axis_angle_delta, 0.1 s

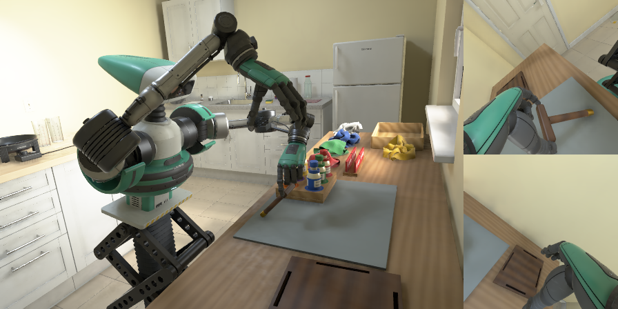R 534 -141 380, -1 0 -100, 100 0 -1, 96, tips 15 -12 123, 21 106 124, 4 106 125, -13 107 122, -28 104 102. L 473 93 128, -1 0 -100, 1 100 0, 53, tips 15 0 124, 15 -91 125, 6 -44 69, -10 -41 62, -21 -40 56. Base. Camera 789 -793 509, -48 84 -27, 88 47 -8

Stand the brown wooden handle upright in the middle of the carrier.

right position: 0.0 0.0 0.0
left position: -1.8 0.0 3.4; rotation: 0.01 1.00 -0.04 7.9; gripper: 3.8; thumb: 0.0 -0.4 0.0; index: 0.0 0.3 0.1; middle: 0.0 0.0 0.1; ring: 0.0 0.0 0.0; little: 0.0 0.0 0.0
base: 0.0 0.0 0.0
